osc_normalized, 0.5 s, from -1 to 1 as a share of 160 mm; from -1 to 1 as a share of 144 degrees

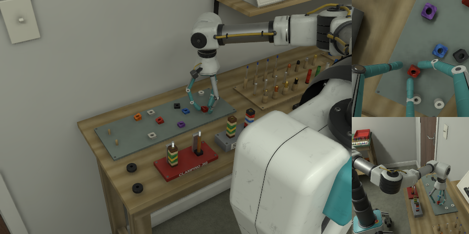R 595 -388 18, -5 1 -100, 98 -20 -5, 35, tips 0 -24 199, 20 12 199, -21 12 199. Camera -102 308 748, 61 -49 -62, -63 -78 -1

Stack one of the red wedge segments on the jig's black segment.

[0.000, -0.003, -0.009, 0.000, 0.000, 0.000, 0.70, 0.000, 0.021, 0.001, -0.028, -0.020, -0.001, 0.027, -0.015, 0.000]
